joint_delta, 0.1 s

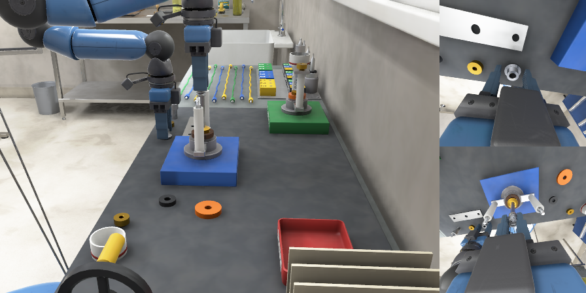R joints -23 38 66 0 -104 23, 608 3 1055, 1 0 -100, -1 -100 0, 19. L joints -6 9 81 0 -90 6, 489 173 881, 0 0 -100, 0 -100 0, 48. Torso joints 831. Base. Camera 705 -886 1288, -6 92 -39, 100 6 -1

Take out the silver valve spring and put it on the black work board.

R502510542500445498492 L499501511500488501500 B500500500
